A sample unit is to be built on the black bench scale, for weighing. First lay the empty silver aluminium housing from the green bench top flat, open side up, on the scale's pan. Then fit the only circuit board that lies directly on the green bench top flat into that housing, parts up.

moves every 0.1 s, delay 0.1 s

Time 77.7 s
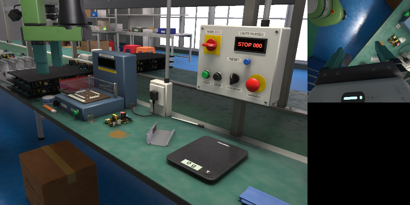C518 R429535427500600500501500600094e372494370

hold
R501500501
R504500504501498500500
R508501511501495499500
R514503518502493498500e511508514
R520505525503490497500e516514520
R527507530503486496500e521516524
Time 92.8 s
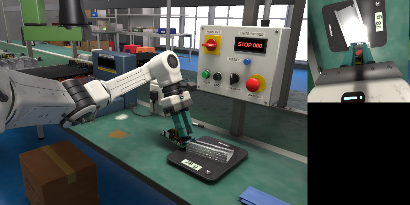C518 R528589435531591471432499427026e451549396

R502507501500498500500
R501506501
R501503501500498500500
R501501501500498500500
R502501502500497500500
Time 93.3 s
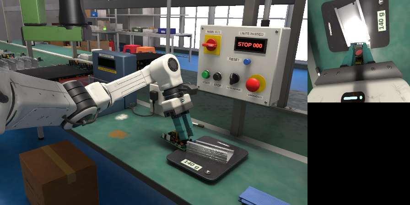C518 R529591436532590471434499425026e452550396

R502501502500496500500
R501501502499495500500
R501501502499495500500
R501500502498495500500
R501500500499494500500e495501500
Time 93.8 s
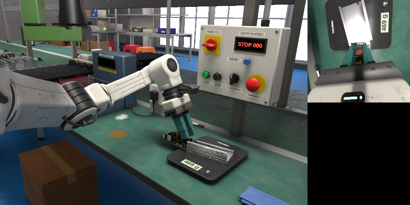C518 R530591437535590472440499420026e452551395

R502500498499492500500
R502500497499492499500
R502500496499493499500
R502500496500494500500
R504500496500495500500
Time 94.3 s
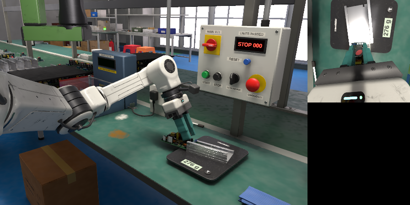C518 R531591436539589475449498414026e448554395

R507500495500497500500
R508500494500498500500
R510500493
R508500495
R504500497
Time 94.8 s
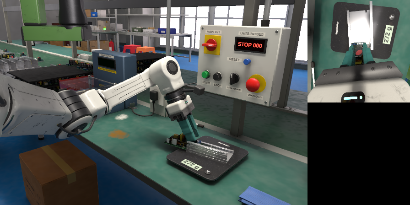C518 R535591433540589478454498411026e449556394

hold
hold
R502500498500501500509
R506501497
R511501493
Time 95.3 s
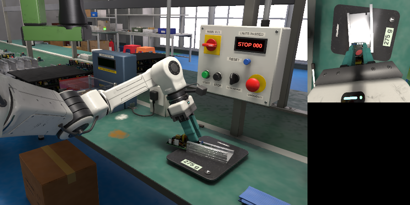C518 R536592432541589477454499411026e450556394

R515501490500500500500
R518501488
R519501488500500499509
R519501487
R519501487
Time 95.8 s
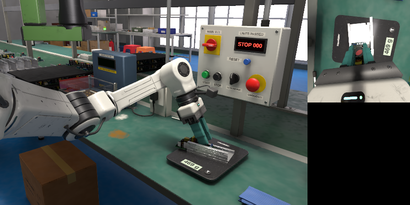C518 R544592427541588477454499411027e455557392

R519501487e510497499
R517500489
R513500491501500500500
R508500494
R503500497500500500500
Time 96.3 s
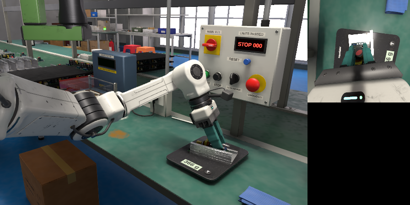C518 R552592421541588478453500412027e459556392

hold
hold
R501500501
hold
R501500500500501500500
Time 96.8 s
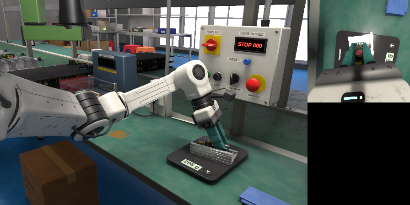C518 R553592421541588478453500412027e460556392

R502500499
R503500497
R504500497
R505500497
R505500497
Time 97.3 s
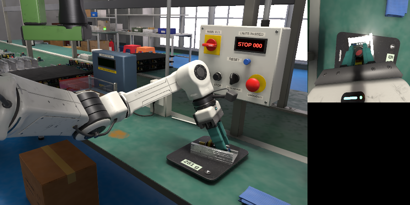C518 R554592420541588478452500412027e461556391

R504500497
hold
R501500499
hold
hold
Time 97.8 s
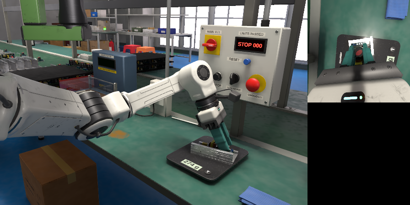C518 R556592419541588478453500412026e462555391

R500500500500500500490
hold
R500500499500500501500
hold
R500500500501500501500
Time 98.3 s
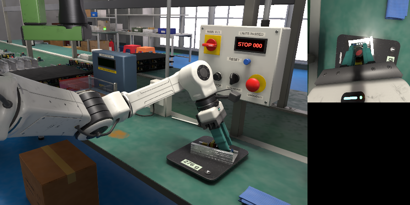C518 R556592419540589478453499412026e462555391

hold
R497500502
R495500503
R494500504
R495500503
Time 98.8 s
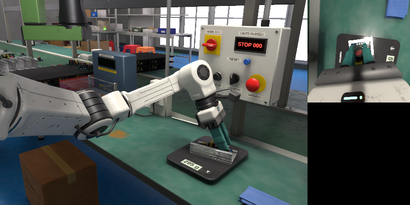C518 R555592420540589478453500412026e462555391

R496500502
R497500501500500500500
hold
R499500500500500499500
R500500500
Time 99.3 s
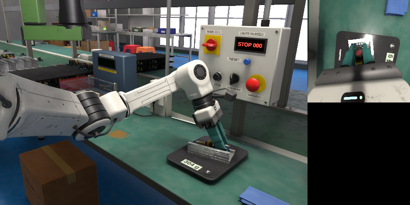C518 R553592421540589478453500412026e460556392

hold
hold
R500500500500500500509
hold
R501500500
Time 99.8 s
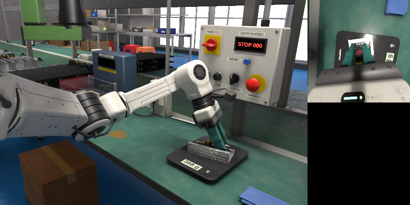C518 R553592421541589478453500412026e460556392

R502500499
R502500498
R502500498500500500509
hold
hold
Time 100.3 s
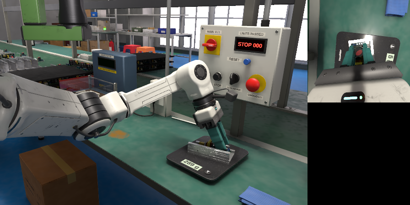C518 R554592421540589478453500412026e461556391

hold
R501500500499500500510
R501500500499500500507
R500499500
hold
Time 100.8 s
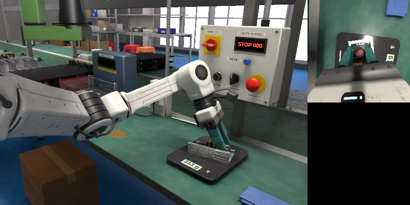C518 R554592420540589477453499412036e461556391

R499497500
R500492500
R500482500
R499471499
R495462495
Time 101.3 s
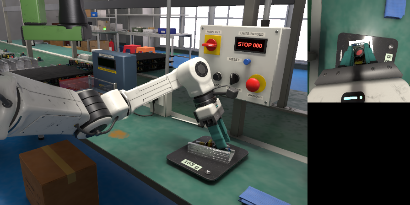C518 R554587420540589477453499412033e461553393

R488458487e487489508
R483460481
R481466480500500500500
R484475482
R489484488
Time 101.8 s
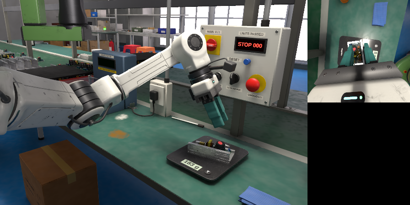C518 R548569414541589478453500412033e455550395

R494492493
hold
R499499499
hold
hold
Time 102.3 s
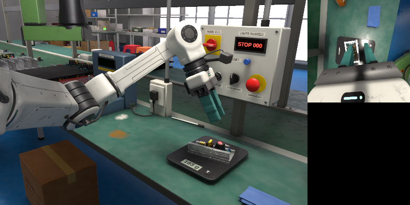C518 R545564410541589477453499412033e453550395

hold
hold
hold
hold
hold
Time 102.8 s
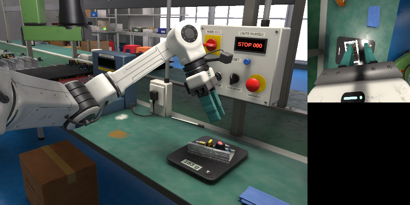C518 R545564410541589477453499412033e453550395

hold
hold
hold
hold
hold
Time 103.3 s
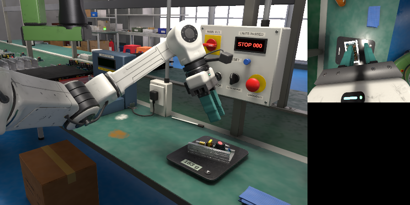C518 R545564410541589477453499412033e453550395

done
